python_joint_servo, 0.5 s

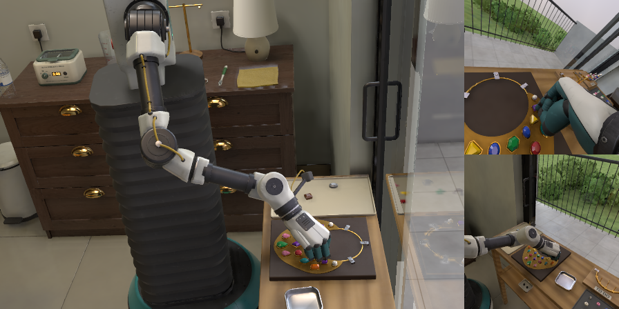R joints -8 44 74 5 -40 71, 380 -627 40, 17 -5 -98, 55 -82 14, 0, tips 21 44 80, 18 44 123, 6 43 74, -10 40 67, -22 39 60. Torso joints 444. Base. Camera 147 -1714 1086, 3 84 -54, 99 -10 -10
arm.servo_j([-0.139, 0.772, 1.286, 0.093, -0.691, 1.247])
arm.gripper.move(0.000)
arm.move_thumb(0.021, 0.044, 0.080)
arm.move_index(0.018, 0.044, 0.123)
arm.move_middle(0.006, 0.043, 0.074)
arm.move_ring(-0.010, 0.040, 0.067)
arm.move_little(-0.022, 0.039, 0.060)
torso.move(0.444)
base.move(0.000, 0.000, 0.000)

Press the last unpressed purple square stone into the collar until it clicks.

arm.servo_j([-0.152, 0.788, 1.316, 0.106, -0.726, 1.259])
arm.move_thumb(0.021, 0.044, 0.081)
arm.move_index(0.016, 0.052, 0.126)
arm.move_ring(-0.010, 0.040, 0.066)
